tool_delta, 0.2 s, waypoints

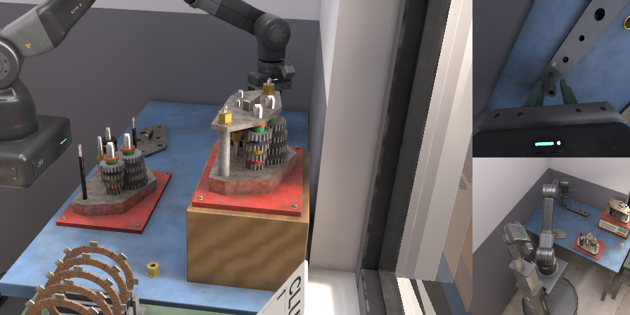R 99 498 1292, 0 100 0, -85 0 -53, 36. Base. Camera 566, 1 44 90, 100 -3 0

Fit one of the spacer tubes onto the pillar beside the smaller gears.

R500500500500500500464 B500500500
